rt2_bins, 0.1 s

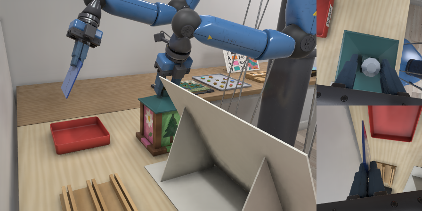R 664 -25 262, 33 43 -84, -87 -21 -45, 7. L 406 71 192, 7 -43 -90, -99 -17 0, 43. Base. Camera 668 826 442, -28 -89 -36, -96 29 3

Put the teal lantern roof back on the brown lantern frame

0 128 128 128 128 128 128 255 128 128 128 128 128 128 130 128 128 128
